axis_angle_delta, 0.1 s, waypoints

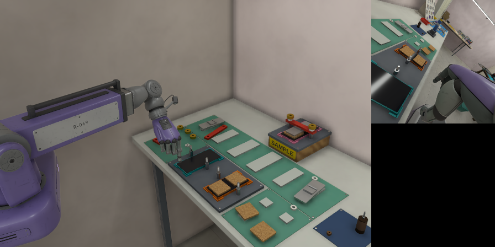R 522 123 108, -1 0 -100, 18 -98 -1, 40, tips 15 7 122, 15 88 122, 7 36 87, -9 31 78, -18 32 70. Base. Camera 287 -789 766, 26 83 -50, 94 -34 -7

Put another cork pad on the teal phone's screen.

position: 4.5 -7.8 -1.3; rotation: -0.16 -0.26 0.95 2.5; gripper: 4.0; thumb: 0.0 0.0 0.0; index: 0.0 0.0 0.0; middle: 0.0 0.0 0.0; ring: 0.0 0.0 0.0; little: 0.0 0.0 0.0
base: 0.0 0.0 0.0
